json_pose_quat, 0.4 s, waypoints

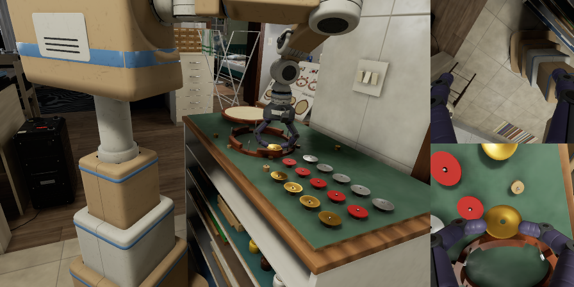R 218 -451 956, 0 0 -100, -40 92 0, 37, tips 0 -27 130, 0 27 130. L 292 340 1244, 0 0 -100, 0 -100 0, 126, tips 0 75 146, 0 -74 147. Base. Camera -533 -633 1290, 81 42 -40, 47 -88 3
{"right": {"position": [0.218, -0.451, 0.956], "rotation": [0.001, -0.205, 0.979, 0.001], "gripper": 0.037, "thumb": [0.000, -0.027, 0.130], "index": [0.000, 0.027, 0.130]}, "left": {"position": [0.292, 0.340, 1.244], "rotation": [0.000, -1.000, -0.001, 0.000], "gripper": 0.126, "thumb": [0.000, 0.075, 0.146], "index": [0.000, -0.074, 0.147]}, "base": [0.000, 0.000, 0.000]}

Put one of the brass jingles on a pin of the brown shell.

{"right": {"position": [0.327, -0.471, 0.956], "rotation": [0.001, -0.137, 0.991, 0.000], "gripper": 0.022, "thumb": [0.000, -0.023, 0.129], "index": [0.000, 0.022, 0.128]}, "left": {"position": [0.294, 0.340, 1.244]}}
